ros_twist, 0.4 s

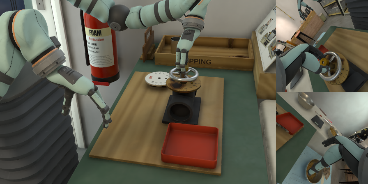R 427 -178 236, 0 0 -100, 100 0 0, 81, tips 13 -10 103, 18 89 104, 3 90 105. L 526 222 172, 0 0 -100, 1 100 0, 27, tips 13 -19 105, 17 -58 106, 4 -58 105. Base. Camera 742 -618 599, -35 79 -51, 92 38 -5

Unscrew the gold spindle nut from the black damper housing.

right_twist: {linear: {x: 0.000, y: 0.000, z: 0.000}, angular: {x: 0.00, y: 0.00, z: 0.00}}
right_gripper: {position: 0.081}
right_thumb: {thumb_x: 0.000, thumb_y: 0.000, thumb_z: 0.000}
right_index: {index_x: 0.000, index_y: 0.000, index_z: 0.000}
right_middle: {middle_x: 0.000, middle_y: 0.000, middle_z: 0.000}
left_twist: {linear: {x: 0.000, y: 0.000, z: -0.002}, angular: {x: 0.00, y: 0.00, z: 0.00}}
left_gripper: {position: 0.006}
left_thumb: {thumb_x: 0.005, thumb_y: -0.058, thumb_z: -0.021}
left_index: {index_x: -0.002, index_y: 0.038, index_z: -0.014}
left_middle: {middle_x: 0.000, middle_y: 0.019, middle_z: -0.007}
cmd_vel: {linear: {x: 0.000, y: 0.000}, angular: {z: 0.000}}
